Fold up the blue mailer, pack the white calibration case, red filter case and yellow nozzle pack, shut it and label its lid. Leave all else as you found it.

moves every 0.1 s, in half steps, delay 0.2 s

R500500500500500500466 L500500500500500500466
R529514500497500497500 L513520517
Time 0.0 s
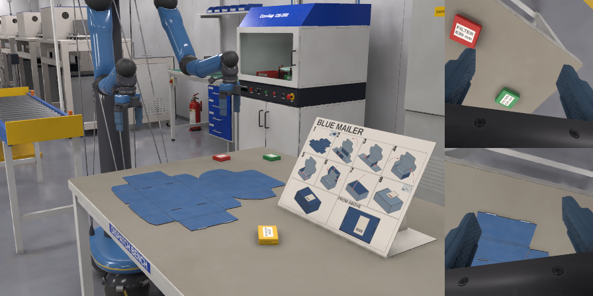C514 R407597709500600500557500582094e371562777 L507594764500600500557500582094e460546828

R573538501494498493500 L535552544499500502500
R599550504496498493500 L548572562497500505500
R608550508498498494500 L551576565497500505500
R609548512503498495500 L549576567497500503500
R607544515505500497500 L547572566496500501500
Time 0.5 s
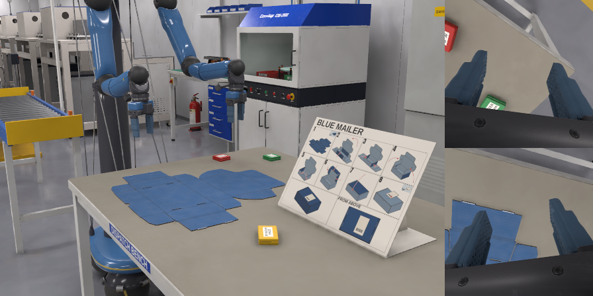C514 R423606710504600498556500583061e373562775 L514606774497600499557502582063e462548833

R608540516506500500500 L540566564496500499500
R609538518507500502500 L534558557496500499500
R609534518506500500500 L525540539
R609532520504500501500 L512516515
R601532520502502499500 L502502501499500498500
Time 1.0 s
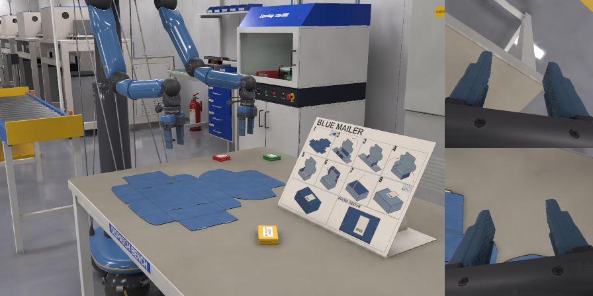C514 R454618714503600503556496583060e388558764 L526624790496600495557506582060e466549841

R590530517501502498500 L498498501
R561518512501502498500
R526506505
hold
R498498501
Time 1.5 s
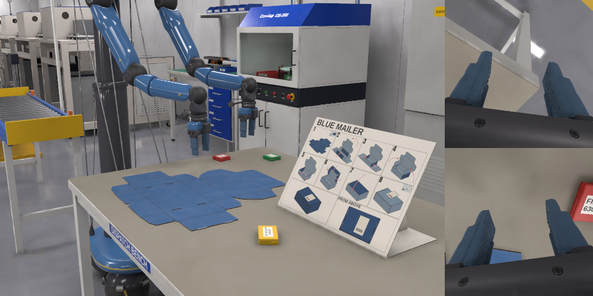C514 R476625718503600505557494582060e408550757 L527625791496600495557506582060e467550842

hold
B500499500
B499497501
B498494503
B497491504
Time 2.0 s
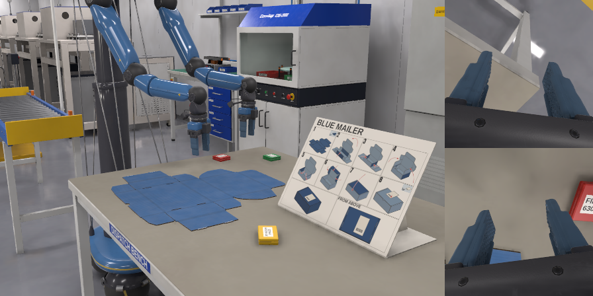C514 R476625718503600505557494582060e408549757 L526625791497600495557506582060e466550842

B496488504
L498498499 B495485505
B495482507
B494479508
B493476509
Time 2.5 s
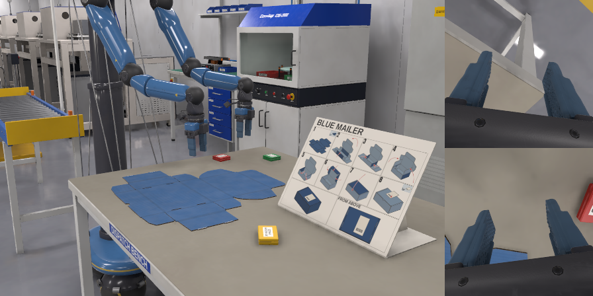C514 R473625716503600505555494583060e404549753 L522625790497600495556506583060e462549839

B492473511
B492471512
B491469512
B490466513
B489463514
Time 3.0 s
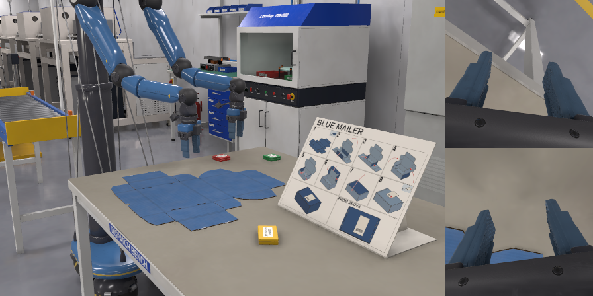C514 R466625710503600505552494585060e396549745 L512625786497600495552506585060e451549833

B488461515
B488459516
B488457516
B487455517
B486453518
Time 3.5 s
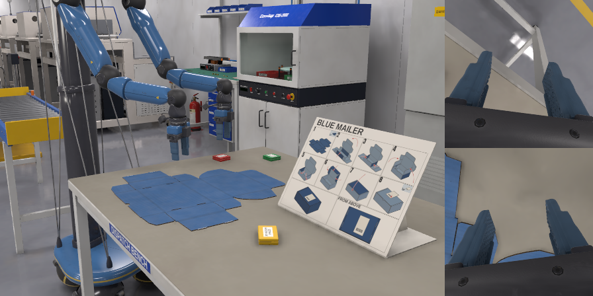C514 R456625700503600505547494588060e385549732 L497625779497600495547506588060e434549823

B486451519
B486450519
B485449520
B484448520
B484446521
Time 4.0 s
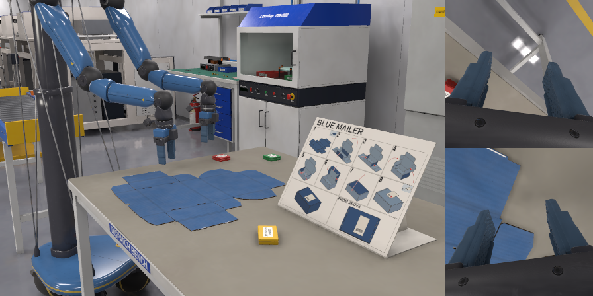C514 R444625687502600505541494591060e371549714 L480625769498600494541506591060e414549809

B485445521
B485444521
B484443522
B483443522
B483444522
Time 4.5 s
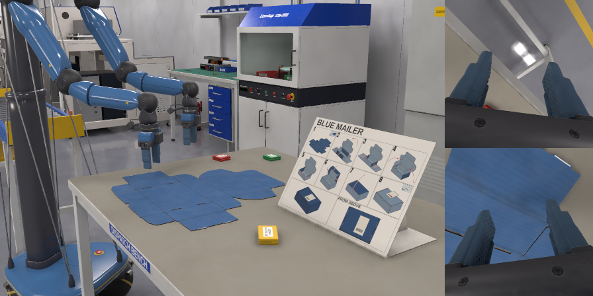C514 R432625672502600505533494594060e357549693 L461625756498600494533506594060e392549791

B484443522
B484443522
B484443522
B484444521
B484444521
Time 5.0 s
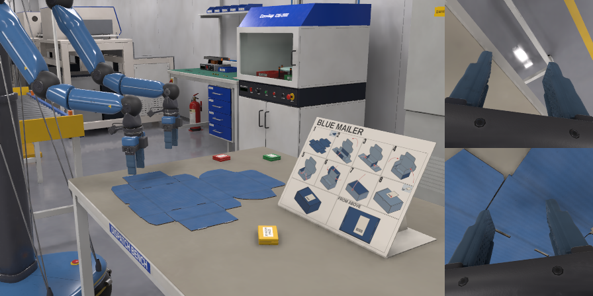C514 R420625655501600506525494597060e344549670 L442625742499600494525506597060e370549770

B484445521
B484445521
B484446521
B485448521
B485449520
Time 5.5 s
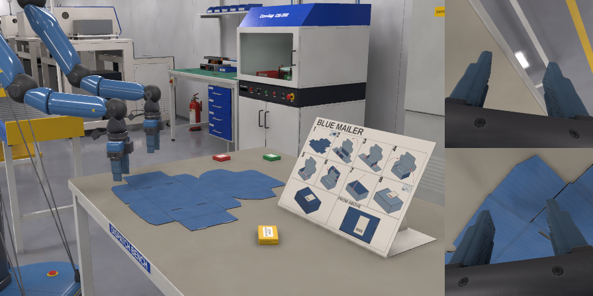C514 R410625636501600506516494599060e332549641 L424625724499600494516506599060e348549743

B485450519
B486451518
B487454518
B487456517
B488458516
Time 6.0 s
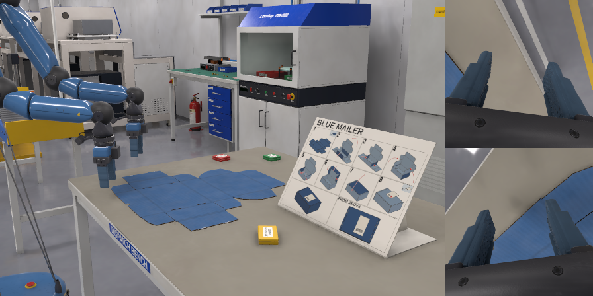C514 R403625621500600506509494599060e326549624 L411625710500600494509506599060e336549727

B488459516
B489461515
B489464514
B490467513
B491469512
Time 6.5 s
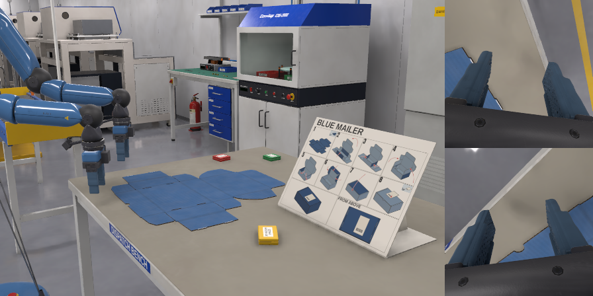C514 R398625608500600506503494600060e320549605 L401625697500600494503506600060e324549708

B492471511
B492474510
B493478509
B494480507
B495483506
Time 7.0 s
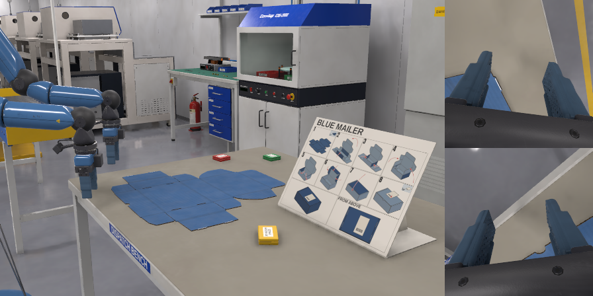C514 R395625597500600506498494600060e317549589 L393625686500600494498506600060e315549692

B496486506
B496489505
B497491503
B498494502
hold
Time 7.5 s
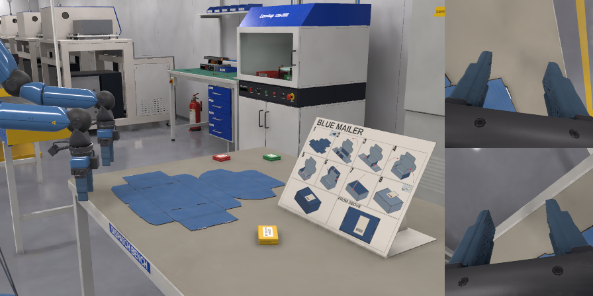C514 R394625593500600506496494600060e316549583 L390625682500600494496506600060e312549686

B501499501
B504497503
B507493505
B510489507
B513487510
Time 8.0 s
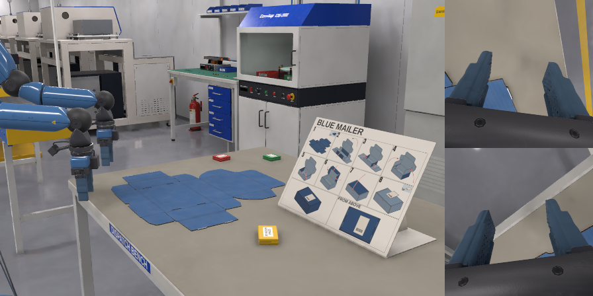C514 R395625593500600506495494600060e317549582 L390625682500600494496506600060e312549685

B516484512
B518481514
B521479517
B523477519
B525475520
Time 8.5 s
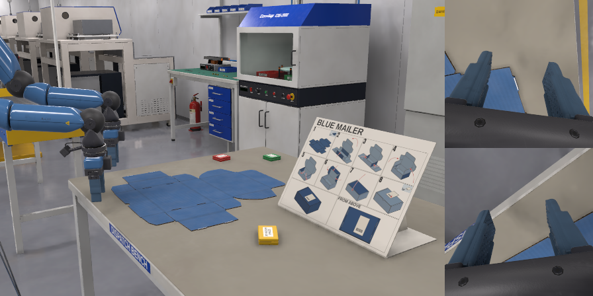C514 R405625591499600506491494599060e327549577 L397625679501600494491506599060e318549680

B528472521
B530470522
B531469524
B532468525
B534467526
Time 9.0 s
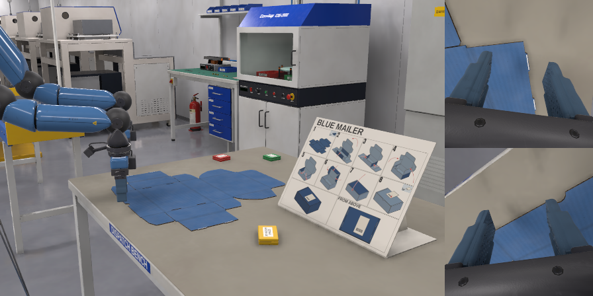C514 R424625590499600506483494598060e346549570 L409625677501600494483506598060e329549672

B535466527
B535466527
B535465527
B535465527
B535466527
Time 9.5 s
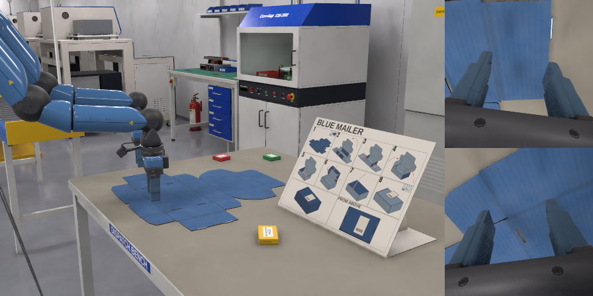C514 R450625591498600506472494596060e378549562 L425625676502600494472506596060e348549661

B534466527
B533467526
B532468525
B531469524
B529470523
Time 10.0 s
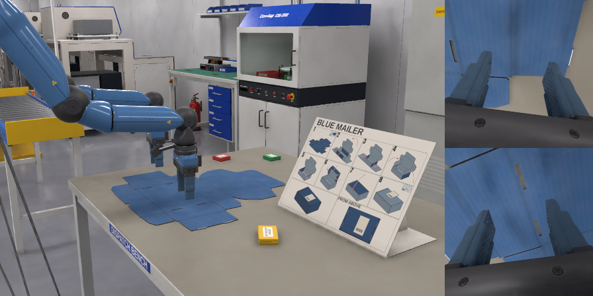C514 R474625594498600505462494592060e404549558 L440625676502600494462506592060e365549654

B527473521
B526475519
B524477518
B521479517
B518481514
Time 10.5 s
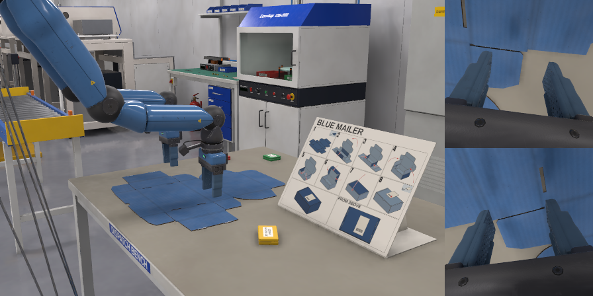C514 R491625598497600505455494589060e422549557 L451625677503600495456506589060e376549650

B515484512
B512487510
B509490507
B507493505
hold
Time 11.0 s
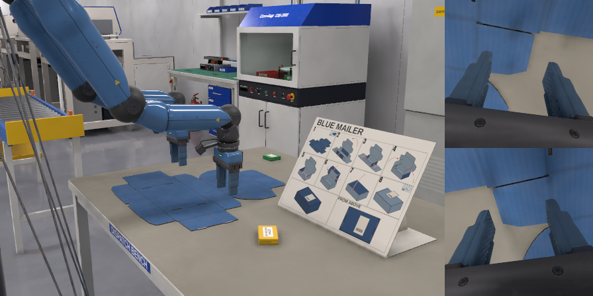C514 R501625601497600505451494587060e436549557 L458625679503600495451506587060e385549647

hold
hold
hold
hold
hold
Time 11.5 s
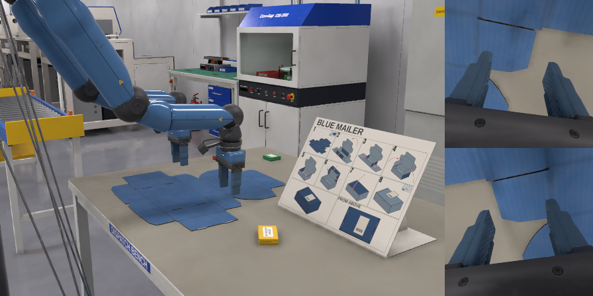C514 R502625602497600505451494587060e438549557 L458625679503600495451506587060e387549647

hold
hold
hold
hold
R501536496 L502536493
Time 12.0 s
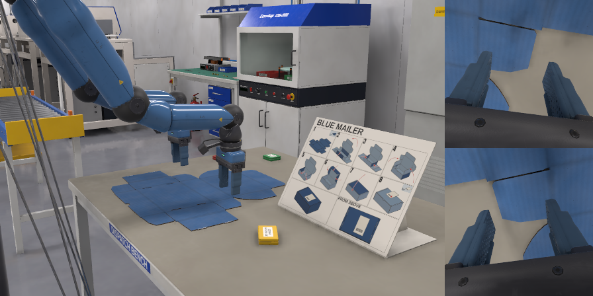C514 R503625602497600505451494587060e438549557 L458625679503600495451506587060e387549647

R504570491 L505570488
R504560493 L504560491
R502532499 L503532495
R494514510 L504514491
R488502516 L506502484
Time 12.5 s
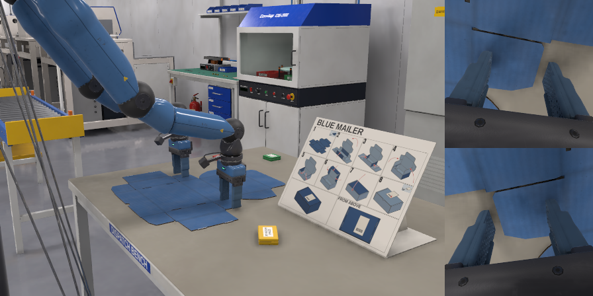C514 R503637601497600505451494587060e442547559 L459637677503600495451506587060e391547648

R489502513 L507502486
R498500507
R498490507499500498500 L505490495501498502500
R498476507495500497500 L504478493505500503500
R494470510493500498500 L506470490507500502500
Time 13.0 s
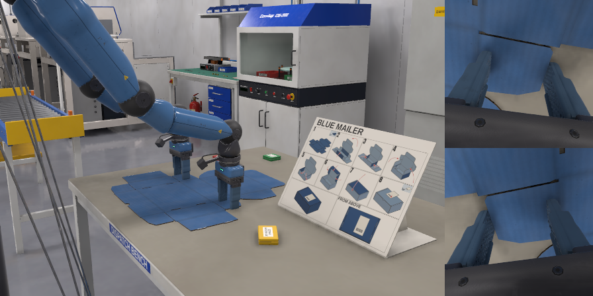C514 R502637602498600504451495587062e442546560 L460637676502600496450505587062e392546647

R490470511495498495500 L505470488507500502500
R489472513495498495500 L507472486505500503500
R491478513495500497500 L507478486505500503500
R501500498505500505500 L497500503495500497500
R511524480515500510500 L487524520483500492500
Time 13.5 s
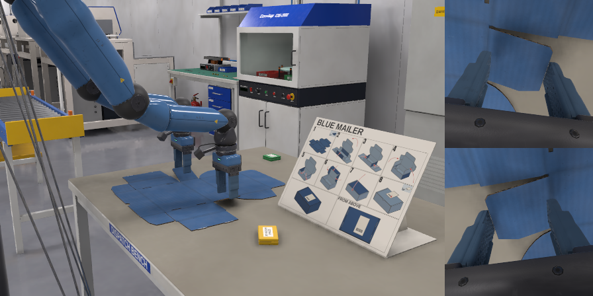C514 R501629604503600497450504587062e438548560 L461629674498600504450496586062e391548644

R511536480518500512500 L491536519481500491500
R503534495517500510500 L500532506485500490500
R496512507512500505500 L504512493490500492500
R491486513507500502500 L506486484493500496500
R488462518505500503500 L509462481495500495500
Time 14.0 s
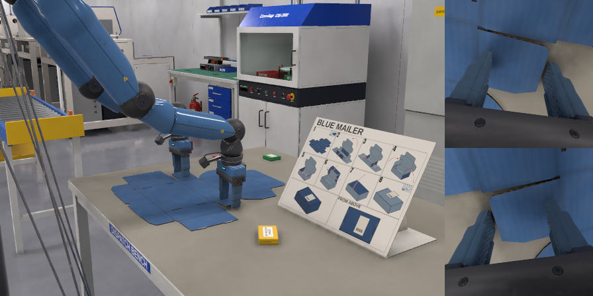C514 R502636602495599509451490586060e442547558 L460636676505600491450510586060e391547648

R483450523507500504500 L512450474493500496500
R476448535510500508500 L519448464488500495500
R471456545513500509500 L524456452486502493500
R466468557515500510500 L532468442485500492500
R461480564517500510480 L537480438485500490480
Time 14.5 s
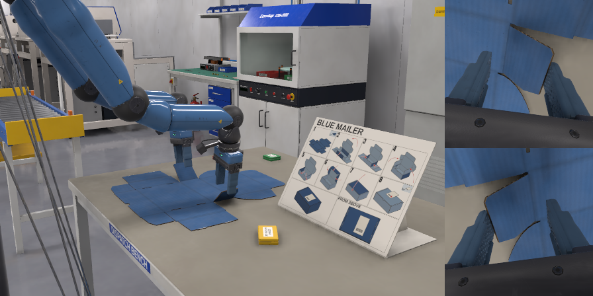C514 R498623609491598517451481585060e438550557 L464623668510598483451519585060e388549645

R468500556517500510500 L531500446483500490500
R474522542517500510500 L524520458483500490500
R478532535517500508500 L521530463483500490500
R482536532515500508500 L520534466485500492500
R486538526510500508500 L516540473490500494500
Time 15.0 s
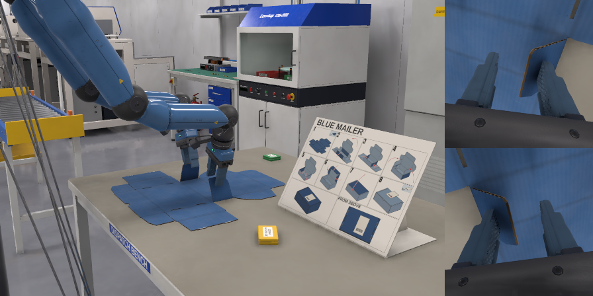C514 R490624622483594530453465581041e438549559 L471624656517594470453535581041e389549644

R491538519507500502500 L510540483493500496500
R494526508 L504526493
R498502501500500500500 L500502500502500499500
R502472493493500496500 L496472507509500504500
R510448483483500490500 L490448517515500510500
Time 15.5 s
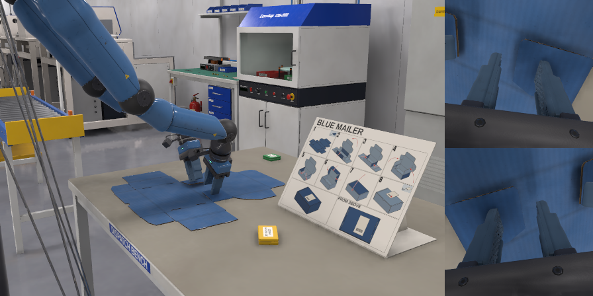C514 R488632627480591537455458579040e441546563 L474632651521591463455542579040e395545645

R523446461478500487500 L477446537520500513500
R525456439478500487519 L460456550522500513520
R487474423478500487500 L427474528522500513500
R447490411478500489500 L396490499522500513500
R450502393483500492500 L382502509517500510500
